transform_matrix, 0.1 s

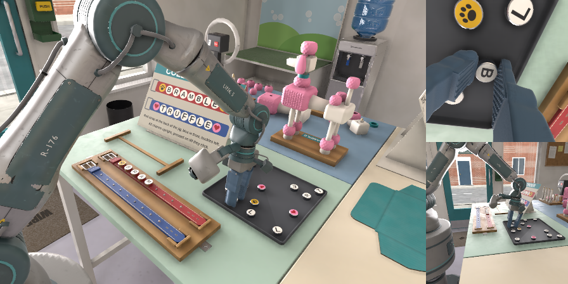R 549 -99 837, -17 -1 -99, -98 -6 17, 22. Base. Camera 44 -446 1370, 66 56 -50, 66 -75 4
matrix: 0.057 -0.984 -0.166 0.549 -0.998 -0.057 -0.008 -0.099 -0.001 0.167 -0.986 0.837; gripper: 0.022
base: 0.000 0.000 0.000

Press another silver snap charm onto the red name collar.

matrix: 0.044 -0.985 -0.167 0.549 -0.999 -0.044 -0.006 -0.099 -0.002 0.167 -0.986 0.845; gripper: 0.015
